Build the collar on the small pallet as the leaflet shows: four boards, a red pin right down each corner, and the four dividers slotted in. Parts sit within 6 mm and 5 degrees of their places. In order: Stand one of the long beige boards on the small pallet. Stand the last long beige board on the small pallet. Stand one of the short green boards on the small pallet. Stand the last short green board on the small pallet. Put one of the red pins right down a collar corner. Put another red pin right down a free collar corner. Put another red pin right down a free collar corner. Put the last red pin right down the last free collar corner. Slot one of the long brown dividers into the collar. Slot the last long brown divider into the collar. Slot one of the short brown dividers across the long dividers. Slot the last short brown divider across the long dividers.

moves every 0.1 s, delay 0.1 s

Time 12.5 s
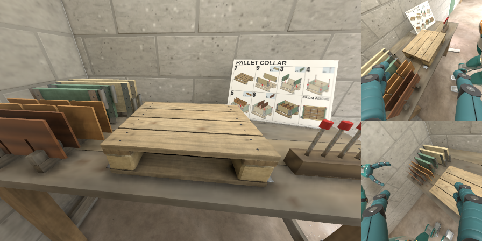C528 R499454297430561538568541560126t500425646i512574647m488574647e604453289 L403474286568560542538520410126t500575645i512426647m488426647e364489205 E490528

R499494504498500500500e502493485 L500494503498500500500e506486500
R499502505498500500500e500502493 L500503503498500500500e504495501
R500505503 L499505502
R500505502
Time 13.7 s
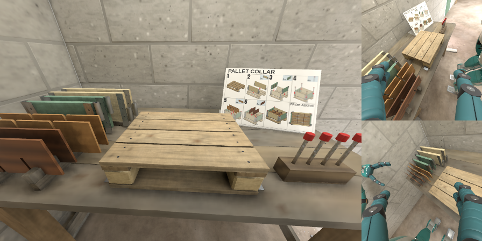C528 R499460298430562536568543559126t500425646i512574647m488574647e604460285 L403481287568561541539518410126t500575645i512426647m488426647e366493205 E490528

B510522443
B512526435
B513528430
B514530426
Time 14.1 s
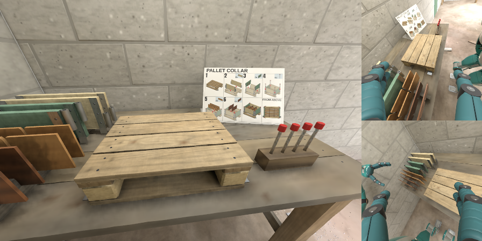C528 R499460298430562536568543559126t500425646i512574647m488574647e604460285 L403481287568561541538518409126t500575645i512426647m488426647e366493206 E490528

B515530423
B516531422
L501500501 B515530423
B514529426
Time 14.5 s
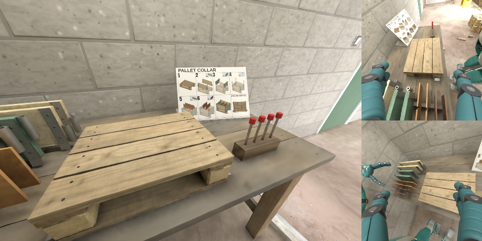C528 R499460298430562536568543559126t500425646i512574647m488574647e604459285 L403481287568561541538518409126t500575645i512426647m488426647e366493205 E490528

B513528431
B512526436
B511522443
B509519452
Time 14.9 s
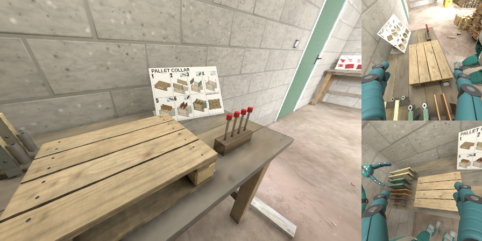C528 R499460298430562536568543559126t500425646i512574647m488574647e605460285 L403481287568561541538518409126t500575645i512426647m488426647e366493206 E490528

B507515462
B505511473
B503507484
hold
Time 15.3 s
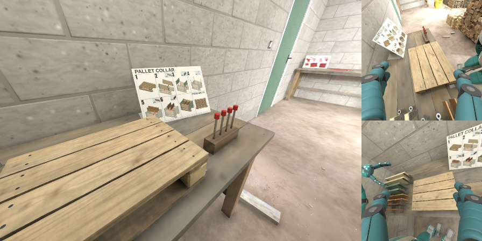C528 R499460298430562536568543559126t500425646i512574647m488574647e605459285 L403481287568561541538518409126t500575645i512426647m488426647e366493205 E490528

hold
hold
hold
hold
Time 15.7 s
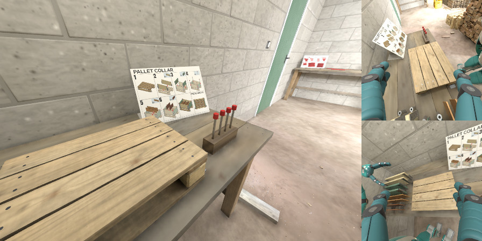C528 R499460298430562536568543559126t500425646i512574647m488574647e604459285 L403481287568561541538518410126t500575645i512426647m488426647e366493205 E490528

hold
E512498
E538493
E572487
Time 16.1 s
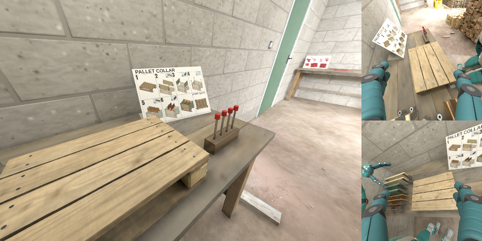C527 R502460298432562540571543556126t500425646i512574647m488574647e607460280 L406481292570561538534518408126t500575645i512426647m488426647e365493212 E493528

E601482
E617479
E615479
E595483
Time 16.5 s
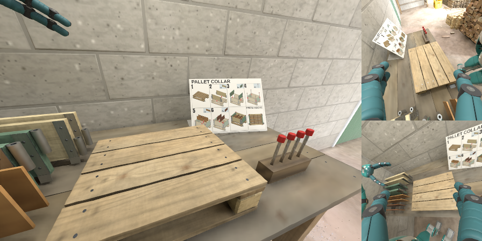C523 R534462289457562566589543518126t500425646i512574647m488574647e619462226 L445483326580561502489518402126t500575645i512426647m488426647e372495273 E519523

E560489
hold
hold
hold
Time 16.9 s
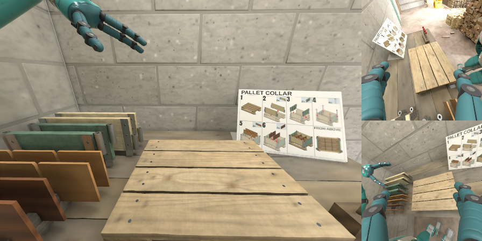C520 R546463281471562573590543500126t500425646i512574647m488574647e616462201 L466484335578561486469518407126t500575645i512426647m488426647e384496298 E531521

hold
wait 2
R508501501500498499500t500503500i500497500m500497500 L497505505500496500500t500497500i500504500m500504500
R517502503501496498500t500512500i500489500m500489500 L494512510499492501500t500488500i500512500m500512500
R527504505501494497500i500489500m500489500 L490520516499486501500t500488500i500512500m500512500
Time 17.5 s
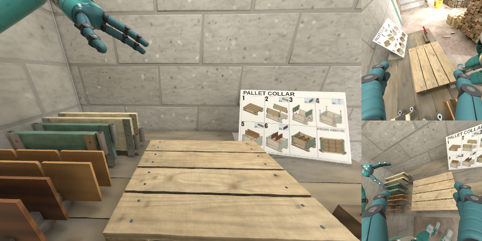C520 R548463281471562573591542501126t500427646i512571647m488571647e617464198 L466485337579561489473518405126t500573646i512429647m488429647e383497297 E531521

R537505507502492496500t500510499i500490499m500490499 L487526523499481501500t500490500i500511500m500511500
R544507509502490495500t500507499i500490499m500490499 L484530527499477501500t500493500i500511500m500511500
R550508510502489494500t500506500i500489500m500489500 L482533529498474501500t500494500i500511500m500511500
R551510508502487493500t500506500i500488500m500488500 L482532528498472501500t500495500i500511500m500511500
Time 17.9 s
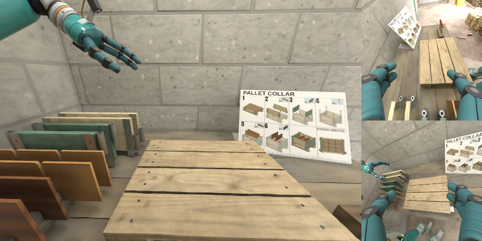C520 R565466284465562570592536514098t500441645i512556646m488556646e619471190 L460497348578562511502515401097t500559646i512445647m488445647e378504289 E531521

R551513505503486493500t500506500i500487500m500487500 L482530527499472502500t500494500i500511500m500511500
R549517502504486493500t500507500i500488500m500488500 L483527525499473501500t500493500i500511500m500511500
R547521498505485492500t500508500i500488500m500488500 L483525523498473500500t500491500i500511500m500511500
R544526494505483491500t500509500i500488500m500488500 L483522521498472500500t500491500i500512500m500512500e498509490
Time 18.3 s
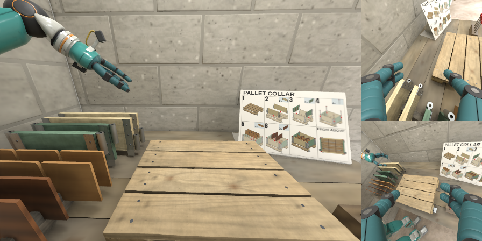C520 R587472285457563565590525535076t500448645i512542647m488542647e620478186 L452510360566563540542513410077t500552646i512458647m488458647e375508282 E531521

R541530489505482491500t500509500i500488500m500488500 L484520519498472500500t500491500i500512500m500512500e500509493
R536533485506482492500t500509500i500489500m500489500 L485518518498472500500t500491500i500506500m500506500e502508497
R532536482506483492500t500510500i500495500m500495500 L485516516498472500500t500491500i500506500m500506500e505508500
R525533482506485493500t500512500i500496500m500496500 L485512514498472499500t500489500e508509503
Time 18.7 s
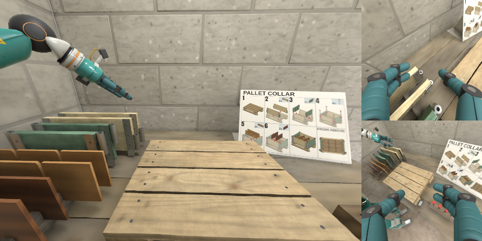C520 R604486279448564557580511560052t500459646i512528647m488528647e619486182 L444519369545565561575510435054t500541646i512469647m488469647e376512280 E531521

R518528483505487494500t500512500 L485509513498472499500t500495499i500502499m500502499
R512522488503490496500t500503499i500496499m500496499 L485510511498472499500t500491498i500509498m500509498
R507512492502494497500t500513496i500488497m500488497 L485505510498472498500t500496500i500501500m500501500
R503506496t500504500i500498500m500498500 L486503507498472498500t500492498i500505499m500505499
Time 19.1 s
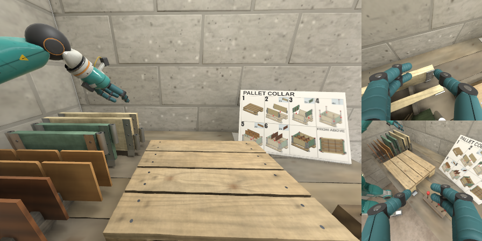C520 R611497273443564552568501573037t500470645i512524646m488524646e618490179 L437523375518567572595506470038t500530645i512475646m488475646e380515284 E531521

Rt500514497i500492498m500492498 L486502506498473498500t500482495i500511497m500511497e518507514
Rt500498502i500506502m500506502 L487501505498473498500t500500501i500498501m500498501e517503516
L487499504498472498500t500505502e510490519
L487498504499472498500i500492502m500492502e506480521
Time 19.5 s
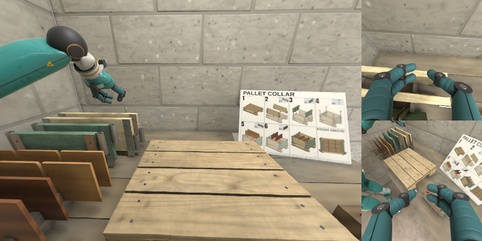C520 R611498272444565552568500574025t500478644i512521646m488521646e618490179 L431524377490569571599502511026t500522644i512479646m488479646e387515291 E531521

L486497504499473498500e506477521
Ri500501500m500501500 L486498504498473497500e509478521
Rt500499500 L486499505498473497500e511479521
L486499505498473498500e513479520
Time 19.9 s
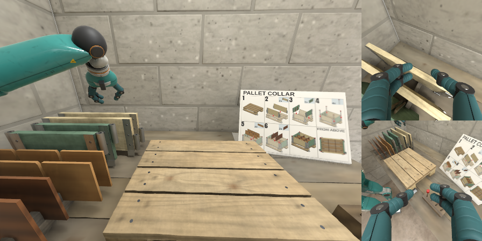C520 R611498272444565552568500574033t500475646i512525647m488525647e618490179 L424523379465572560586499551037t500527645i512473647m488473647e390505300 E531521

L486498505498473498500e515480519
L486497505499472497500e516480519
L487499505498473497500e516481517
L486499505498473497500e517481516
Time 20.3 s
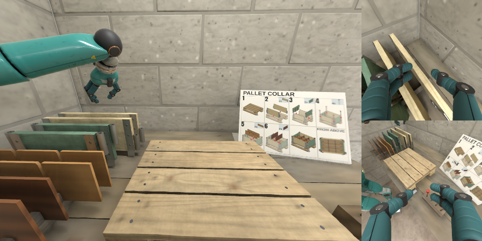C520 R611498272444565551568501574034t500474646i512525647m488525647e618490179 L417523381447575539558498581037t500527645i512473647m488473647e397497308 E531521

L486497505499473497500e518479515
L486501505498474498500e518479515
L486504505498475498500e519480514
L489515504499480498500e516489510
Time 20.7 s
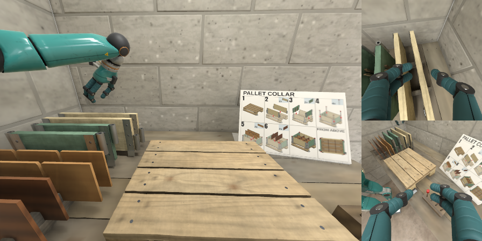C520 R611498272444565551568501574034t500474646i512525647m488525647e618490179 L410523382439578513521500598037t500527645i512473647m488473647e406488314 E531521

L493522503500487499500e511495505
L496524501500494500500e506501502
L499515500e501501500
R500500500 L500508500e499499500
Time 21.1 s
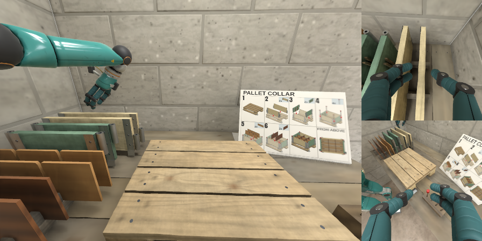C520 R611498272444565552568500574034t500474646i512525647m488525647e618490179 L408531383438579502503500600037t500527645i512473647m488473647e409487316 E531521

L500505500e499498500
L500502500500500499500
hold
L500500500
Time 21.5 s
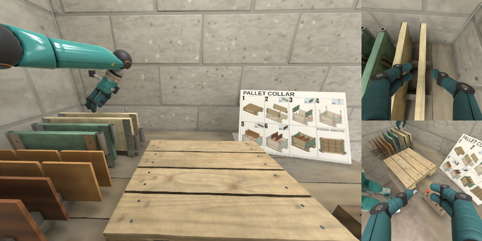C520 R611498272444565552568500574034t500474646i512525647m488525647e618490179 L408533383439579502503500600037t500527645i512473647m488473647e409486316 E531521

hold
L500502500t500496500i500505500m500505500
L501510500
L502519500500501499500t500495500i500506500m500506500e501502501
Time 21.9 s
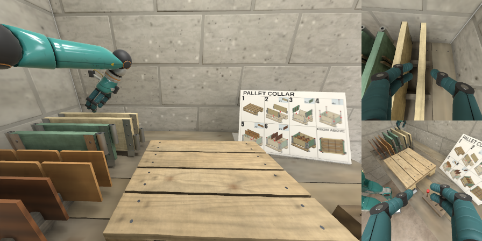C520 R611498272444565552568500574034t500474646i512525647m488525647e618490179 L408535383439579502504500600031t500525645i512476647m488476647e409487316 E531521

L502525501t500495500i500506500m500506500
L500525501t500496500i500506500m500506500
L500518500t500496500i500506500m500506500
L500509500t500496500i500506500m500506500
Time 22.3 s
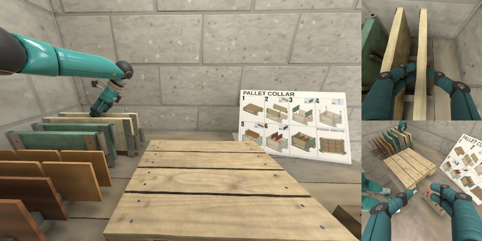C520 R611498272444565552568500574034t500474646i512525647m488525647e618490179 L408545383440580502504500600020t500520645i512483647m488483647e410490315 E531521

Lt500496500i500501499m500506499
Lt500495498i500505498m500505498
Lt500482492i500515494m500514494
Lt500471484i500524489m500523488
Lt500469482i500526488m500526487
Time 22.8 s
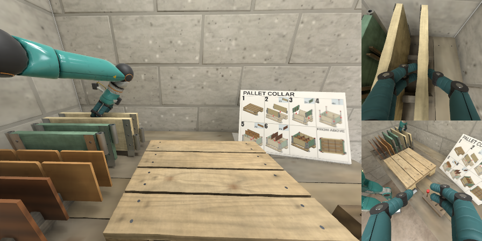C520 R611498272444565552568500574034t500474646i512525647m488525647e618490179 L408546383440580503504500600014t500517645i512486646m488486646e410490315 E531521

L500498500t500469482
L501492500499499500500
L501483500
L501471501499499500500i500526487
L500461500
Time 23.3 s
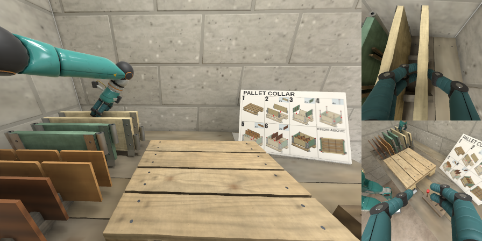C520 R611498272444565552568500574034t500474646i512525647m488525647e618490179 L408541383440580501503501600013t500516644i512486646m488486646e410487316 E531521

L501454500500499500500
L501449500e497468502
L501447499e498464502
L502446498e500464501
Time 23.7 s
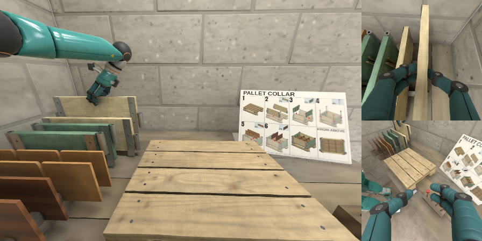C520 R611498272444565551568500574034t500474646i512525647m488525647e618490179 L408521383440580500503502600013t500516644i512486646m488486646e409475317 E531521

L508449493e500464499
L516453486e500462497
L526465477e499460494
L533478470e499462492
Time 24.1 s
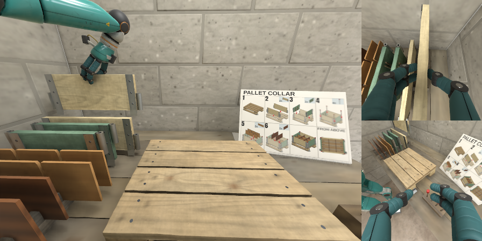C520 R611498272444565552568500574034t500474646i512525647m488525647e618490179 L413500379440580500503501600013t500516644i512486646m488486646e408458315 E531521

L537491466e501471493
L538496464e504477495
L539500464e508482498
L541501464e512485500
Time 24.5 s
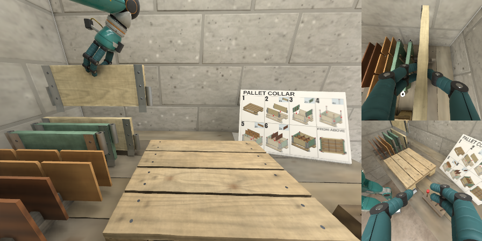C520 R611498272444565552568500574034t500474646i512525647m488525647e618490179 L428498364440580500502501600013t500516644i512486646m488486646e409447313 E531521

L542501465e516487502
L541499465e518485501
L541501464e523482501
L540500464500500500500e527477499
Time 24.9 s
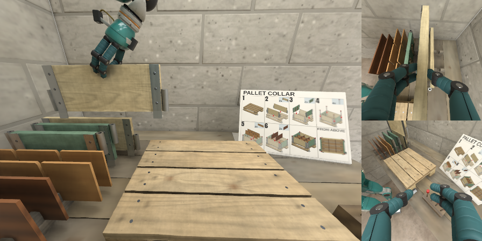C520 R611498272444565552568500574034t500474646i512525647m488525647e618490179 L445499348440580500502502600013t500516644i512486646m488486646e417441313 E531521

L541500464e531475497
L541499464e534473494
L540499465e536477494
L539500465e535486496
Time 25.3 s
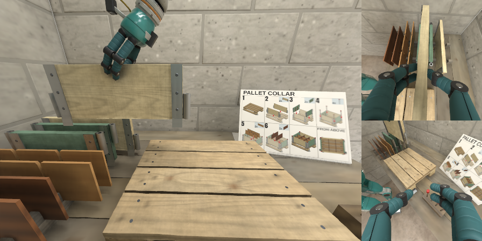C520 R611498272444565552568500574034t500474646i512525647m488525647e618490179 L463499332439580500502501600013t500516644i512486646m488486646e431430311 E531521

L539501465e534493498
L540499464500500499500e534495497
L540501464e536498497
L539500464e537497494
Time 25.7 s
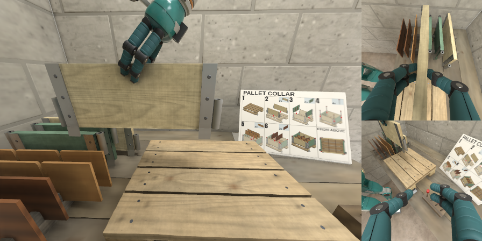C520 R611498272444565551568501574034t500474646i512525647m488525647e618490179 L479500316440580500502502600013t500516644i512486646m488486646e447428310 E531521

L539501465e539498492
L539500465e539499490
L539500464e539500488
L539501464e539502486
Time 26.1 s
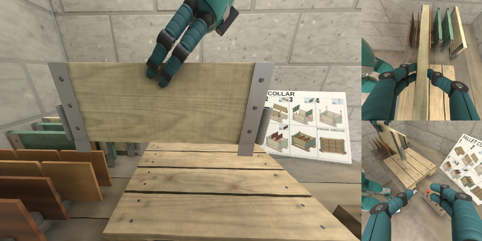C520 R611498272444565551568500574034t500474646i512525647m488525647e618490179 L496501300440580500502502600013t500516644i512486646m488486646e464427305 E531521

L538504465e540505484
L536508468e538508484
L530517474e534513487
L523524481
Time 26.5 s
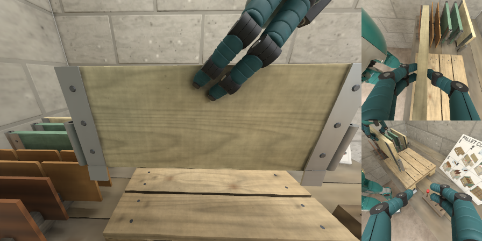C520 R611498272444565551568500574034t500474646i512525647m488525647e618490179 L512504286439580500502502600013t500516644i512486646m488486646e481431299 E531521

L516524488
L510522493
L506517496
L503512498
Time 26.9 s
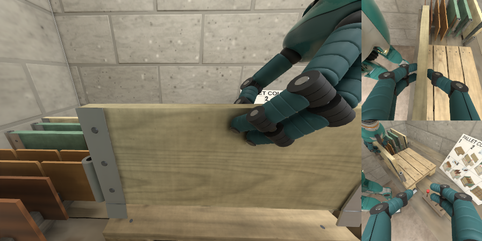C520 R611498272444565552568500574034t500474646i512525647m488525647e618490179 L519515281440580500502502600013t500516644i512486646m488486646e488438297 E531521

L502507499
L501504500
L501502500
L501501500
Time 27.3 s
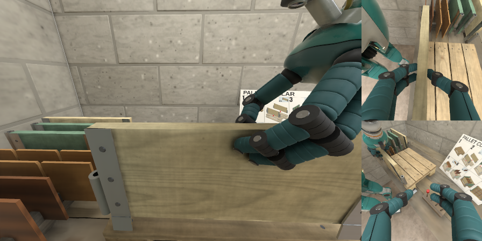C520 R611498272444565552568500574034t500474646i512525647m488525647e618490179 L519519280440580500502502600013t500516644i512486646m488486646e489440297 E531521

L501500499
L500500499
hold
hold
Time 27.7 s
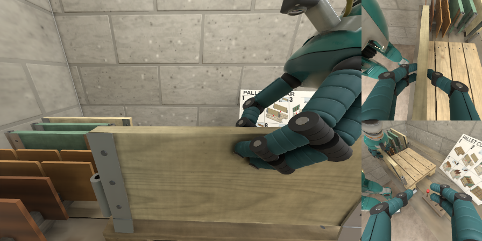C520 R611498272444565552568500574034t500474646i512525647m488525647e618490179 L519520280440580500502502600013t500516644i512486646m488486646e490440297 E531521

L501498500
hold
hold
hold
L500503499
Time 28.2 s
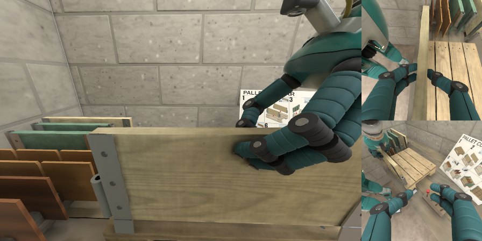C520 R611498272444565552568500574034t500474646i512525647m488525647e618490179 L519520280440580500502502600013t500516644i512486646m488486646e490440297 E531521

L500508499500500501500
L500509500
L500508500
L500507500
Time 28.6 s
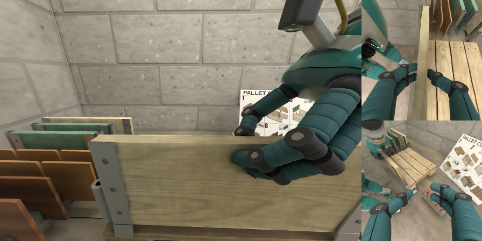C520 R611498272444565552568500574034t500474646i512525647m488525647e618490179 L519523280439579500502502600013t500516644i512486646m488486646e491443297 E531521

L500507500
L501505500
L501504500
L500503500
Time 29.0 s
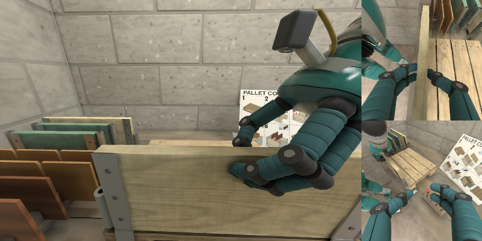C520 R611498272444565552568500574034t500474646i512525647m488525647e618490179 L519527280439579500502502600013t500516644i512486646m488486646e492445297 E531521

L500502500
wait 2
L500501500t500477489i500520491m500520491
Lt500492497i500507498m500507498
Lt500501500i500499500m500499500
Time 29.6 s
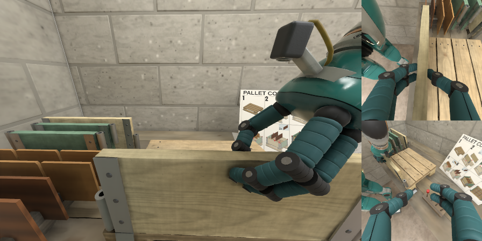C520 R611498272444565552568500574034t500474646i512525647m488525647e618490179 L519528280439579500502502600015t500517644i512485647m488485647e492446298 E531521

Lt500502500i500498500m500498500
Lt500503500i500497500m500497500
Lt500503500i500496500m500496500
Lt500510501i500490500m500490500
Lt500507501
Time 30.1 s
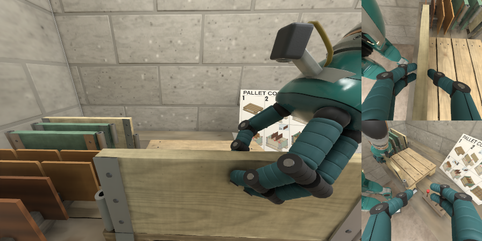C520 R611498272444565551568501574034t500474646i512525647m488525647e618490179 L519528280439579500502502600023t500521645i512481647m488481647e492446298 E531521

hold
Lt500502500
L500498500
L500492500
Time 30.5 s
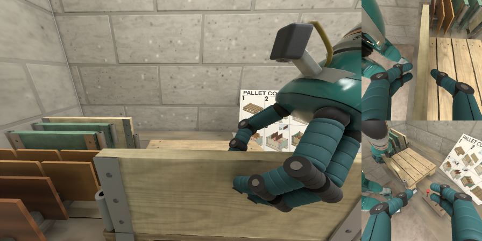C520 R611498272444565552568500574034t500474646i512525647m488525647e618490179 L519528280439579500502502600037t500528645i512473647m488473647e492446298 E531521

L500484500
L499473500
L496465503
L484470512
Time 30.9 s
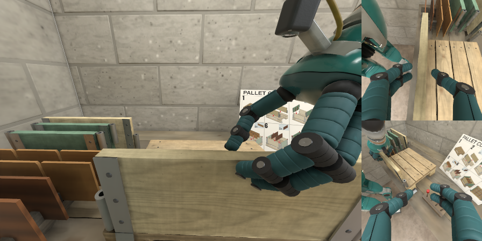C520 R611498272444565552568500574034t500474646i512525647m488525647e618490179 L519519280439579500502502600038t500528645i512473647m488473647e488439297 E531521

L471480522
L462492529500500501500
L459501531
L459505531
